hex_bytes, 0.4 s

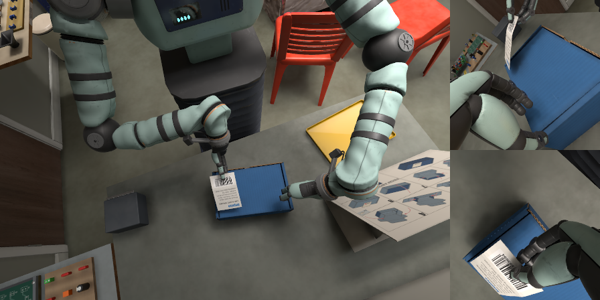R -77 642 169, 15 41 -90, -7 91 41, 0, tips 13 35 105, 18 45 105, 3 43 105. L 132 665 115, 0 100 0, 99 0 14, 33, tips 13 -17 104, 18 -62 105, 3 -62 105. Base. Camera 803, -10 93 37, 99 11 0

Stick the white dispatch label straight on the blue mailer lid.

5BD81585A7EB81080DFFF80080080080080080080080080080080080080080080095F800800800800800800800800800800800800
